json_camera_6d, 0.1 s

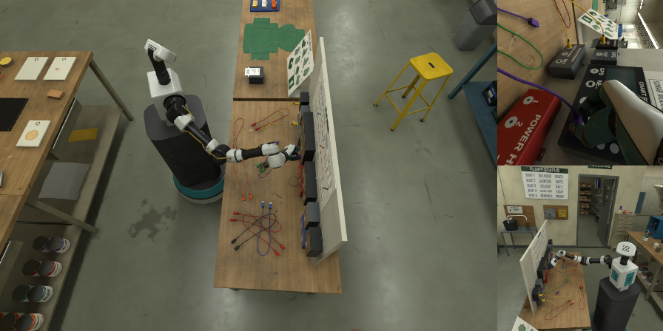R 283 -53 1552, 77 31 56, 4 -89 45, 3, tips 17 33 124, 16 58 125, 7 45 63, -10 43 55, -22 42 50. Base. Camera 1562, -5 -47 -88
{"arm": {"position": [0.283, -0.053, 1.552], "rotation": [-0.642, 0.321, 0.696, 0.036, -0.895, 0.445], "gripper": 0.003, "thumb": [0.017, 0.033, 0.124], "index": [0.016, 0.058, 0.125], "middle": [0.007, 0.045, 0.063], "ring": [-0.010, 0.043, 0.055], "little": [-0.022, 0.042, 0.050]}, "base": [0.000, 0.000, 0.000]}

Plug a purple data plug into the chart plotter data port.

{"arm": {"position": [0.290, -0.051, 1.549], "rotation": [-0.642, 0.324, 0.695, 0.039, -0.891, 0.452], "gripper": 0.000, "thumb": [0.021, 0.066, 0.108], "index": [0.023, 0.024, 0.107], "middle": [0.007, 0.045, 0.063], "ring": [-0.010, 0.043, 0.055], "little": [-0.021, 0.041, 0.051]}, "base": [0.000, 0.000, 0.000]}
